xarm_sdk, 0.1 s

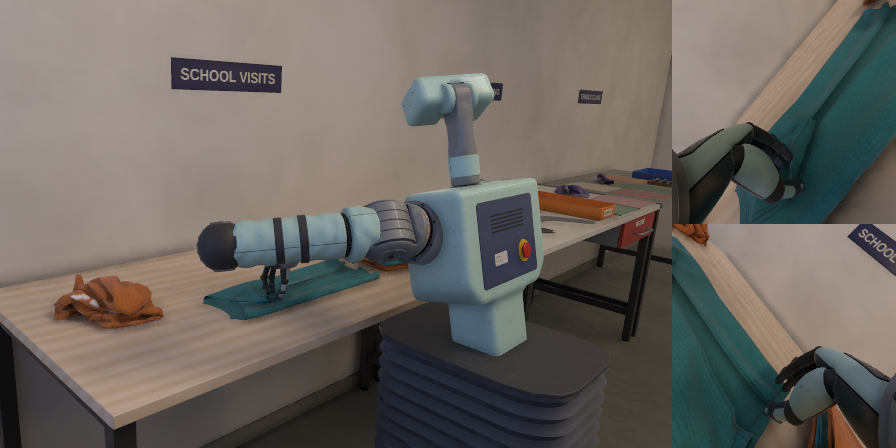R 531 -140 846, 29 9 -95, 91 28 30, 24, tips 12 21 105, 18 58 106, 3 57 106. L 472 187 830, 7 -1 -100, -99 10 -8, 24, tips 13 -20 104, 18 -57 106, 3 -58 105. Base. Camera -547 1063 1336, 67 -71 -24, -72 -69 5
right.set_servo_cartesian([531.2, -139.7, 846.3, 162.5, -0.1, 107.1])
right.set_gripper_position(258)
right.move_thumb(12.1, 20.6, 105.0)
right.move_index(17.9, 58.1, 105.5)
right.move_middle(3.0, 57.2, 105.6)
left.set_servo_cartesian([472.3, 186.6, 830.0, -175.7, -0.1, -95.5])
left.set_gripper_position(258)
left.move_thumb(13.0, -20.5, 104.2)
left.move_index(17.9, -57.3, 105.5)
left.move_middle(3.3, -57.8, 105.1)
base.move(0.0, 0.0, 0.0)

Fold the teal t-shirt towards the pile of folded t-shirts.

right.set_servo_cartesian([528.7, -139.6, 853.8, 164.8, 0.0, 107.1])
right.set_gripper_position(257)
right.move_thumb(11.6, 21.1, 105.3)
right.move_index(18.3, 58.2, 105.0)
right.move_middle(3.0, 56.9, 105.5)
left.set_servo_cartesian([462.7, 186.8, 829.9, -178.2, 0.0, -97.0])
left.set_gripper_position(262)
left.move_thumb(13.0, -20.2, 104.2)
left.move_index(18.6, -56.9, 105.8)
base.move(-0.1, 0.0, 0.0)
